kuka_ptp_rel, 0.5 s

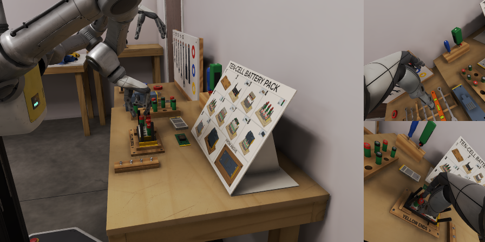R joints 116 42 -100 128 -112 72 -64, 467 -32 97, 1 -1 -100, 100 0 1, 13, tips 15 30 134, 17 71 134, 7 48 68, -11 46 60. L joints 58 78 -13 123 82 -103 51, 560 368 326, 0 0 -100, -100 0 0, 104, tips 9 10 133, 25 -112 135, 6 -113 135, -11 -113 131. Torso joints 639. Base. Camera 419 -1038 448, 18 91 -36, 98 -21 -2

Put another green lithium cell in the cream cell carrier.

R: PTP_REL {A1 2.30, A2 -1.39, A3 2.04, A4 -5.19, A5 3.76, A6 -3.50, A7 -8.57}
R: GRIP(13.5)
R: SET_thumb({thumb_x -0.6, thumb_y -0.6, thumb_z -0.1})
R: SET_index({index_x 0.2, index_y -1.7, index_z 0.9})
R: SET_middle({middle_x 0.0, middle_y -0.1, middle_z 5.9})
R: SET_ring({ring_x 0.0, ring_y -0.4, ring_z 5.8})
L: PTP_REL {A1 -0.29, A2 0.03, A3 0.06, A4 0.03, A5 -0.10, A6 0.18, A7 -0.06}
SET_torso({t1 1.1})
